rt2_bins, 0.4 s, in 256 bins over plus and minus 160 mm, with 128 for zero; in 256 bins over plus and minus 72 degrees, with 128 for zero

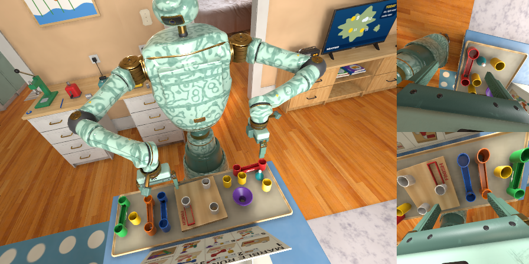R 480 -219 155, 2 -1 -100, 2 -100 1, 110. L 372 207 152, -1 1 -100, 100 -4 -1, 110. Base. Camera 903 -65 814, -72 5 -69, 19 97 -13

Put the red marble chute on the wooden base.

0 128 128 128 128 128 128 0 128 127 128 128 128 128 0 143 112 127
